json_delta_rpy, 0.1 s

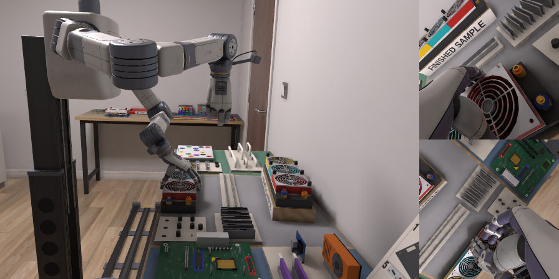R 506 -171 1148, 0 71 -71, 0 -71 -71, 15, tips 15 32 124, 23 62 125, 6 62 125, -10 40 66, -21 39 59. L 371 -65 859, 1 1 -100, -100 6 -1, 96, tips 15 19 119, 21 -113 119, 4 -115 124, -12 -110 119, -28 -103 103. Base. Camera 419 -1158 1299, 5 97 -22, 100 -4 3

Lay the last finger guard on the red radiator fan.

{"right": {"position": {"x": -1.1, "y": -1.0, "z": -3.2}, "rotation": {"roll": -0.5, "pitch": 0.0, "yaw": 0.5}, "grip": 0.24, "thumb": {"thumb_x": -0.1, "thumb_y": -5.3, "thumb_z": 0.0}, "index": {"index_x": -0.1, "index_y": 5.2, "index_z": -0.1}, "middle": {"middle_x": 0.0, "middle_y": 5.4, "middle_z": 0.0}}, "left": {"index": {"index_x": 0.1, "index_y": -1.1, "index_z": 0.0}}}
